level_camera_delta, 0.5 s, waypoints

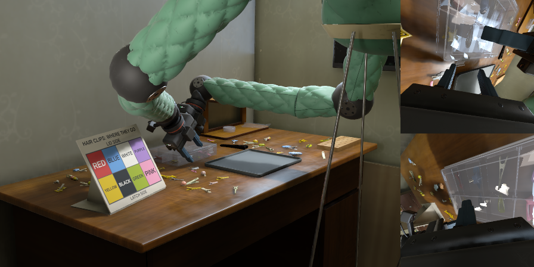R -69 397 1736, -37 82 -44, 52 57 63, 0. L -21 403 1668, 44 73 52, 46 -68 57, 51. Base. Camera 450, 0 20 98, 100 0 0

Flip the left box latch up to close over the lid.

R500504498500500500500 L502486506501501500499 B500500500
